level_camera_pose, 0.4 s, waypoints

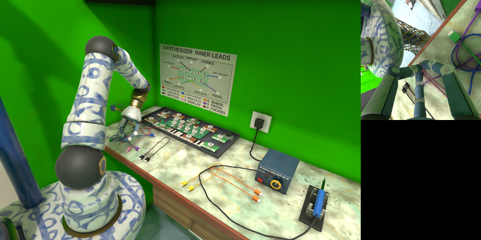R -240 502 748, -29 77 -57, 38 64 67, 3, tips 0 -4 142, 13 2 145, -12 2 145. Base. Camera 1427, 1 47 88, 100 -3 0
R440626437471577443538564567003t500500500i500500500m500500500 B500500500

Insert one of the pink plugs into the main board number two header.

R461618445488594470550532580000t500506497i481494489m519494489
